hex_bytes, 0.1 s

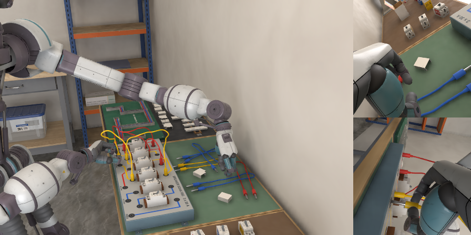R -257 751 1418, 89 36 29, -23 -21 95, 0, tips 25 43 132, 27 70 134, 8 56 78. L 167 789 1312, 1 100 -4, -28 4 96, 9, tips 24 -38 133, 26 -79 136, 8 -55 93. Base. Camera 843, -1 38 92, 100 4 0

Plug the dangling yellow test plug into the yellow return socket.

800800800800800800FFF800800800800800800800800800800800800800800800ED4800800800800800800800800800800800800
